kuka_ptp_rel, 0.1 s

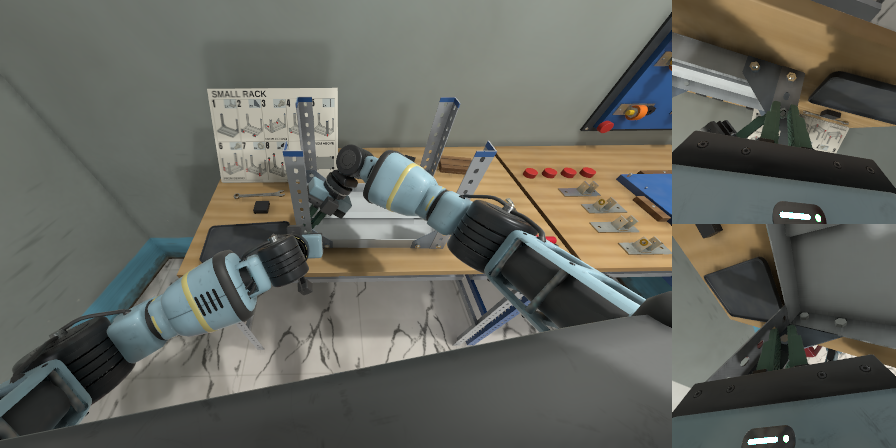R joints 81 12 -65 52 96 -74 -145, 580 -13 81, -12 62 -78, -14 -79 -60, 12. L joints 64 17 -73 101 7 -74 69, 541 0 76, 74 -17 -65, 17 98 -7, 12. Torso joints 479. Base. Head -10 49. Camera 140 -14 577, 65 -11 -75, -17 -99 0

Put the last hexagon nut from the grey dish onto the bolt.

R: GRIP(0.0)
L: GRIP(0.2)
